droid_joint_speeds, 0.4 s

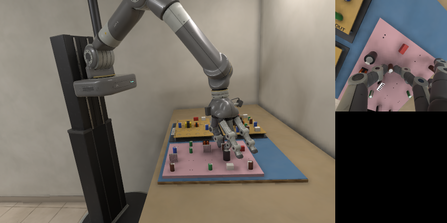R joints 12 54 6 89 -22 39 33, 672 -100 56, 5 -5 -100, 74 -67 7, 12, tips 0 -20 176, 30 114 166, 0 16 178, -30 113 166. Torso joints 902. Base. Camera 780 -785 381, -42 87 -26, 91 40 -10

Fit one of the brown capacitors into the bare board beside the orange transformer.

[-0.13, -0.29, -0.01, 0.26, 0.03, 0.04, 0.10, 1.00, 0.000, 0.000, 0.000, 0.000, 0.003, -0.004, 0.000, 0.000, 0.000, 0.000, -0.010, 0.007, 0.000, 0.000, 0.000, 0.000]
